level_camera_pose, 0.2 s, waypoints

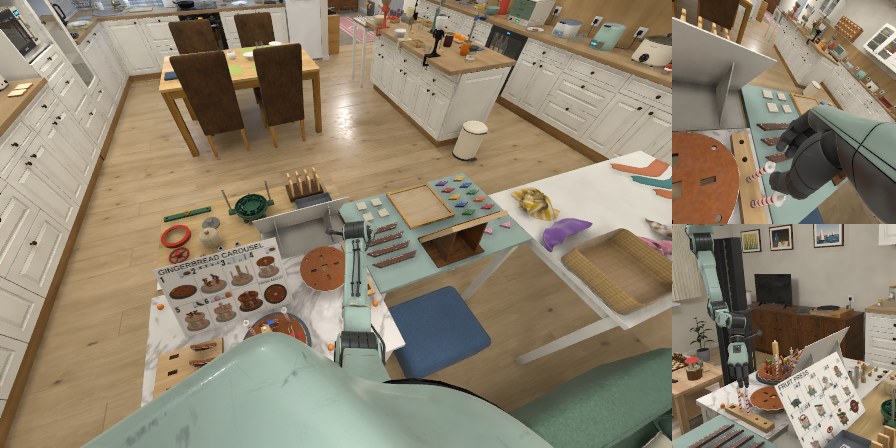R 94 850 603, 0 100 0, 42 0 91, 34, tips 19 30 149, 30 83 150, 8 82 149, -14 48 80. Base. Head 54 50. Camera 1038, 0 77 64, 100 0 0
R524712401500600500542500591034t500500500i500500500m500500500r500500500 B500500500 E500500

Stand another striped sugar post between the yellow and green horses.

R523717401500600500542500591034
